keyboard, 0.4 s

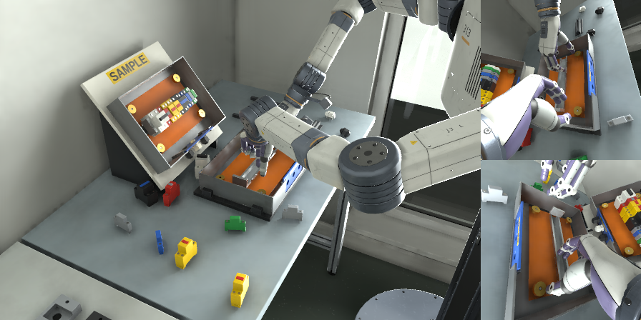R 106 775 1126, -2 100 -1, -86 -3 -51, 65, tips 15 4 126, 23 83 126, 6 83 125, -10 40 66, -21 39 59. L 56 713 956, 0 100 -7, 1 -7 -100, 26, tips 16 -26 124, 24 -68 125, 6 -68 125, -10 -40 66, -21 -39 59. Base. Camera 837, 0 59 81, 100 0 0

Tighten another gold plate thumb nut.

R> d33 f3 w9 i3 q7 l4 x24 thumb 0 12 0 index 0 -8 0 middle 0 -9 0 L> x1
